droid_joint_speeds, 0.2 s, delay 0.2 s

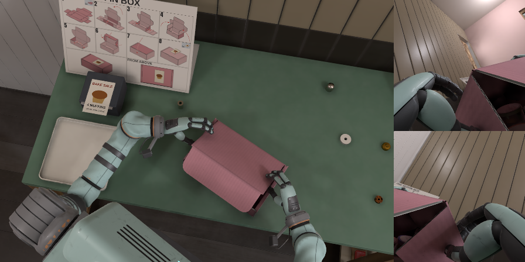R joints 10 29 -22 98 122 -33 -53, 458 -89 128, 27 77 -57, 61 32 73, 17, tips 13 25 103, 18 55 105, 3 54 104. L joints 7 13 3 95 -101 65 105, 461 138 127, 26 -78 -57, -61 33 -72, 56, tips 13 -5 104, 18 -73 105, 3 -74 105. Torso joints 297. Base. Camera 69 -109 1347, 30 21 -93, 57 -82 0

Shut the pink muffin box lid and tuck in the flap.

[0.00, 0.00, 0.00, 0.01, 0.00, 0.01, 0.00, 0.69, 0.001, -0.006, 0.001, 0.000, 0.006, 0.000, 0.000, 0.000, 0.000, -0.01, 0.00, 0.00, 0.02, 0.00, 0.00, 0.01, 0.33, 0.000, 0.000, 0.000, 0.000, 0.000, 0.000, 0.000, 0.000, 0.000, 0.000, 0.000, 0.000, 0.00]
